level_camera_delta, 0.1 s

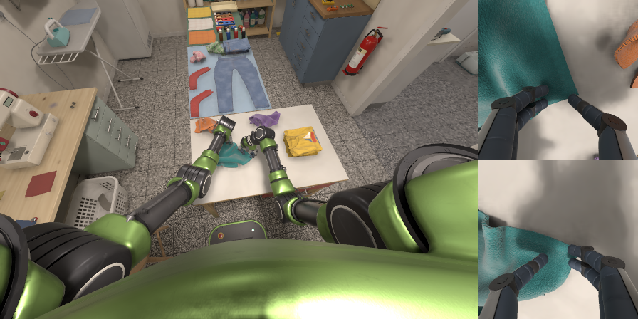R 49 845 467, -1 100 1, 97 2 -25, 30, tips 0 -24 146, 12 23 146, -12 23 146. L -68 846 574, 5 100 1, -21 0 98, 29, tips 0 24 146, 12 -23 147, -12 -23 147. Base. Head -9 63. Camera 1696, 0 89 45, 100 0 0

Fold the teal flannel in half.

R499502500500500500501t500500500i500500500m500500500 L500503500500500500501t500500500i500500500m500499500 B500500500
